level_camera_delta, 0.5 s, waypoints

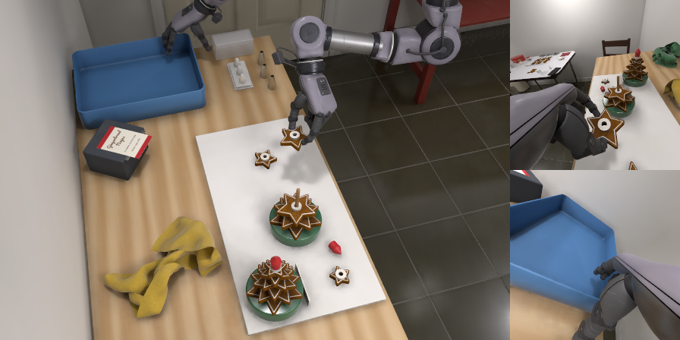R -204 1009 1267, 0 100 0, -100 0 -5, 96, tips 15 -12 123, 26 105 124, 5 106 125, -16 106 122, -40 102 103. L 97 915 841, -34 92 -21, -62 -5 78, 22, tips 14 -20 124, 23 -71 125, 5 -44 64, -12 -42 57, -27 -39 52. Base. Camera 1062, -1 78 63, 100 1 0

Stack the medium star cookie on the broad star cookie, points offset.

R500500500500500500500r500500500 L499471390500471499485t503483496i498517495m500500499r500499499l500500500 B500500500
